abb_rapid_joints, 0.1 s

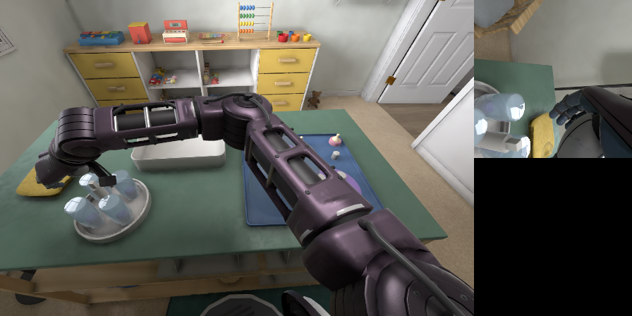R joints 90 5 -86 90 66 -51 -14, 513 199 200, 55 5 -83, -9 100 0, 58, tips 13 4 105, 18 75 106, 3 75 106, -11 75 102, -23 73 92. Torso joints 589. Base. Head -24 47. Camera 124 -32 546, 62 -27 -73, -40 -92 0
MoveAbsJ [90.2,5.2,-86.4,89.5,65.7,-50.9,-14.4], vmax, fine, tool0;
g_MoveTo 57.6;
Set_thumb [12.8,4.4,104.6];
Set_index [18.0,74.6,105.6];
Set_middle [3.2,74.6,105.8];
Set_ring [-10.6,74.6,102.4];
Set_little [-22.6,72.9,92.3];
Set_torso [589.3];
Set_base [0.0,0.0,0.0];
Set_head [-23.6,47.1];

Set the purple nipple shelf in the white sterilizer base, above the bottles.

MoveAbsJ [94.0,12.6,-86.0,96.3,66.0,-54.3,-7.7], vmax, fine, tool0;
g_MoveTo 57.4;
Set_thumb [13.0,4.5,104.7];
Set_index [18.0,74.4,105.6];
Set_middle [3.2,75.0,105.8];
Set_ring [-10.6,74.8,102.4];
Set_little [-22.8,74.9,91.7];
Set_torso [587.9];
